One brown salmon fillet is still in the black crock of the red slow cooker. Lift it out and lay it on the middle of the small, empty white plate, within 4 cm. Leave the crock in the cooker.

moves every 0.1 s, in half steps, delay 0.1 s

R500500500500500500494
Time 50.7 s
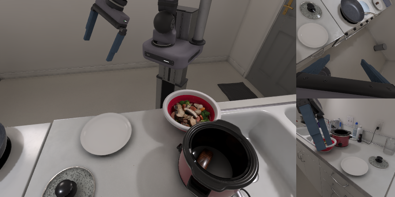C543 R447570401450586491428464559128e523488469

R509502492497500496500
R521502482493498493495
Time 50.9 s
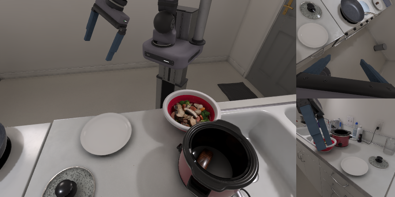C543 R448570401451586491428465560122e523488469

R541504461485496487500
R566508440480494482494
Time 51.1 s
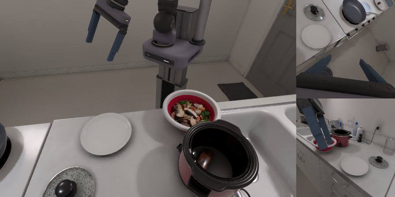C543 R452571397455588485426472560117e523488470

R579508427477494478500
R586506422477494476494
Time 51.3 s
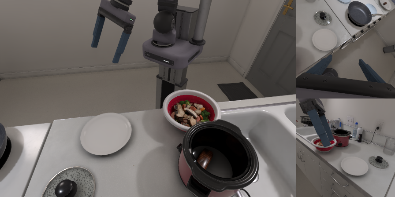C543 R458571391460589479423479561111e523488470

R588504419479494476500
R588504419481494477494
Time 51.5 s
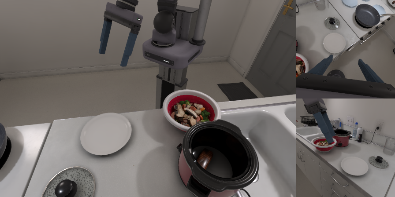C543 R467572382468590471421491560105e523488470

R590502419482496479500
R590502419484496481495
